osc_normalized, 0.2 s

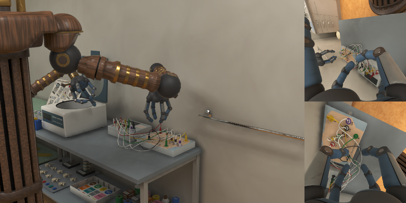R 701 -188 203, 1 0 -100, -91 42 -1, 60, tips 0 -40 179, 39 0 178, 0 40 179, -40 0 179. L 520 227 277, 0 -71 -70, -70 50 -50, 13, tips 0 16 163, 146 0 157, 0 -16 163, -146 0 157. Base. Camera -650 -1413 755, 71 66 -24, 68 -73 -1

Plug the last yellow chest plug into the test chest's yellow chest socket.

[-0.348, -0.015, 0.078, 0.000, 0.000, 0.000, 0.38, 0.000, 0.000, 0.000, 0.000, 0.000, 0.000, 0.000, 0.000, 0.000, 0.000, 0.000, 0.000, 0.000, 0.000, 0.000, 0.000, 0.000, 0.000, 0.87, 0.000, 0.000, 0.000, 0.000, 0.000, 0.000, 0.000, 0.000, 0.000, 0.000, 0.000, 0.000, 0.000, 0.000, 0.000]
